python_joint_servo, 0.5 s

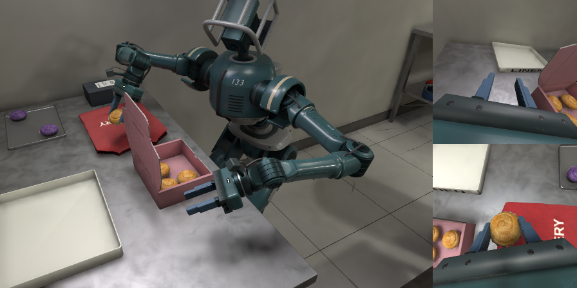R joints 102 55 -80 125 -105 91 66, 463 -202 995, 56 -1 -83, 2 -100 3, 57. L joints 58 76 -49 100 -70 33 -27, 576 324 1003, 77 -55 -33, -58 -81 1, 45. Torso joints 280. Base. Camera 978 815 1596, -59 -59 -55, -71 70 1
right.servo_j([1.774, 0.961, -1.389, 2.178, -1.839, 1.590, 1.158])
right.gripper.move(0.057)
left.servo_j([1.006, 1.322, -0.850, 1.746, -1.218, 0.582, -0.469])
left.gripper.move(0.045)
torso.move(0.280)
base.move(0.000, 0.000, 0.000)

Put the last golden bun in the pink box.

right.servo_j([1.795, 0.946, -1.405, 2.187, -1.826, 1.587, 1.182])
right.gripper.move(0.056)
left.servo_j([1.005, 1.323, -0.849, 1.746, -1.215, 0.582, -0.471])
base.move(-0.001, 0.001, -0.001)
